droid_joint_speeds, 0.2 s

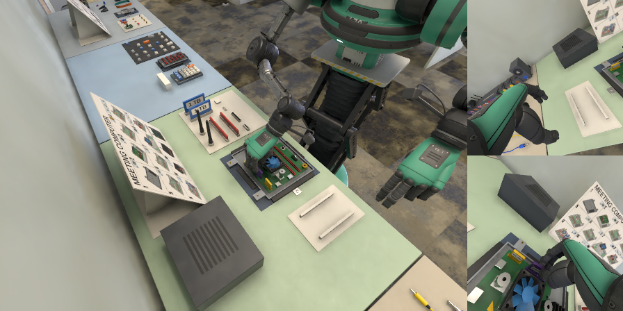R joints 37 14 -63 90 -2 -83 68, 499 -6 50, 9 -8 -99, 99 -14 10, 0, tips 14 39 124, 23 53 125, 6 53 125, -10 43 56, -22 42 51. L joints -6 57 12 129 49 -79 26, 413 328 213, 0 -1 -100, -100 1 0, 68, tips 15 -5 125, 23 -88 126, 6 -89 126, -10 -40 66, -21 -39 59. Torso joints 380. Base. Camera 846 295 703, -39 -47 -79, -72 69 -5

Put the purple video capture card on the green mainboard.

[-0.09, 0.11, 0.07, 0.12, 0.02, 0.16, 0.08, 1.00, 0.000, 0.000, 0.000, 0.000, 0.000, 0.000, 0.000, 0.000, 0.000, 0.000, 0.000, 0.000, 0.000, 0.000, 0.000, 0.01, 0.00, -0.01, -0.01, 0.00, 0.00, 0.00, 0.29, 0.000, 0.000, 0.000, 0.000, 0.000, 0.000, 0.000, 0.000, 0.000, 0.000, 0.000, 0.000, 0.000, 0.000, 0.000, 0.000, 0.000, 0.000, 0.00]
